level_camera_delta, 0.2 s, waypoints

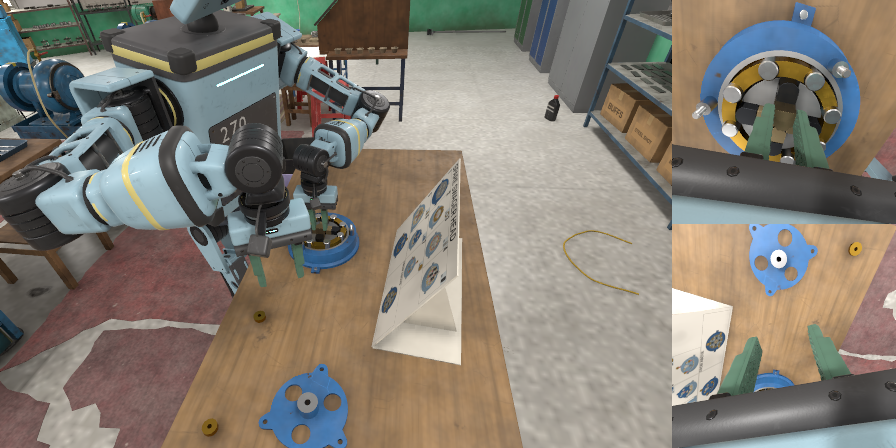R -117 430 426, 0 100 0, -96 0 -28, 50. L -88 657 835, 1 100 0, -99 1 16, 21. Base. Camera 745, -4 62 79, 100 6 0

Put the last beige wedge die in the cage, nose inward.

R500500501 L500510500500501501480 B500500500
